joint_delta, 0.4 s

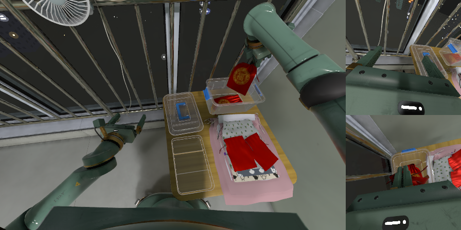R joints 97 26 -58 57 81 -134 -33, 741 -373 747, 10 -52 -85, -99 -16 -1, 3. L joints 4 35 -28 138 -14 -57 -108, 505 190 652, 92 -12 -36, -9 -99 9, 110. Torso joints 83. Base. Camera 266 1 1090, 50 1 -87, 2 -100 0

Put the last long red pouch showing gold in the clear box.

R440475481505431581593499 L500500500500500500500500 B500500500
